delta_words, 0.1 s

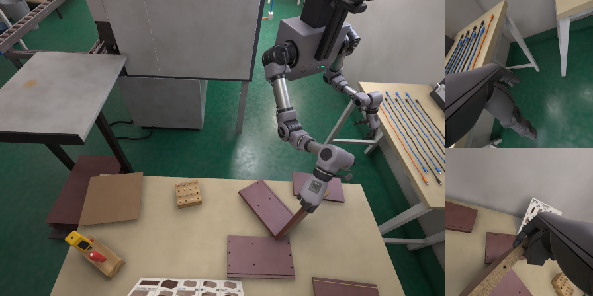R 352 804 338, -2 100 -8, -54 -8 -84, 0, tips -4 46 118, 21 52 122, 5 46 64, -12 43 55, -28 41 51. L 914 1028 948, -11 98 18, -53 -21 82, 96, tips 15 12 123, 26 -104 125, 5 -106 125, -16 -106 122, -40 -102 103. Base. Camera 1855, 3 79 61, 100 -3 0

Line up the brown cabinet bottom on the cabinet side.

R left 29 up 5 away 2 tipaway 1 cw 9 tipleft 1t526542470i497457462m500500500r500499501l500500500 L near 1t500500500i500498499m500500500r500500500l500500500 B500500500
